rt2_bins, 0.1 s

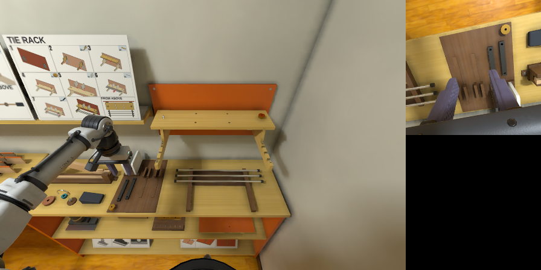R 649 318 225, 1 -1 -100, -3 100 -1, 45. Base. Head 0 39. Camera 256 0 732, 78 0 -63, 0 -100 0

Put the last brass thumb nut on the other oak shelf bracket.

0 124 138 112 128 128 137 151 128 128 128 128 128
